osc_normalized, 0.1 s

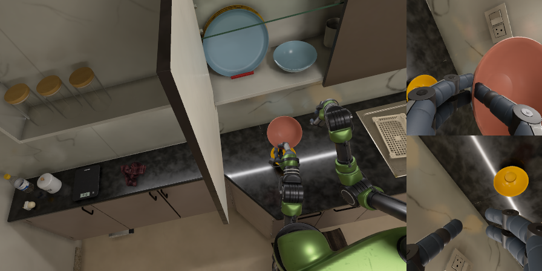R 660 -61 411, 41 14 -90, -83 46 -31, 27, tips 0 -23 145, 12 21 147, -12 21 147. L 552 133 388, 89 6 -45, 43 -41 80, 0, tips 0 5 145, 12 -7 146, -12 -8 146. Base. Camera -32 356 1474, 56 8 -83, -12 -98 -18

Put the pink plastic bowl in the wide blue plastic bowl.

[0.041, -0.039, -0.120, 0.042, 0.026, -0.021, 0.58, 0.000, 0.000, 0.000, 0.000, 0.000, 0.000, 0.000, 0.000, 0.000, 0.025, -0.067, 0.145, -0.015, -0.051, -0.030, 1.00, 0.000, 0.000, 0.000, 0.000, 0.000, 0.000, 0.000, 0.000, 0.000, 0.000, 0.000, 0.000]
